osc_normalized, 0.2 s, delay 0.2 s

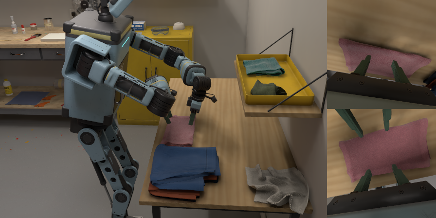R 311 -3 864, 35 -1 -94, -4 -100 0, 58. L 426 -10 863, -25 1 -97, -4 -100 0, 60. Base. Camera 478 -1594 1717, -11 89 -45, 99 10 -4

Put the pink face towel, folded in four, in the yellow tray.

[0.001, -0.001, -0.090, 0.000, 0.000, 0.000, -0.06, 0.000, 0.001, -0.088, 0.000, 0.000, 0.000, -0.09, 0.000, 0.000, 0.000]
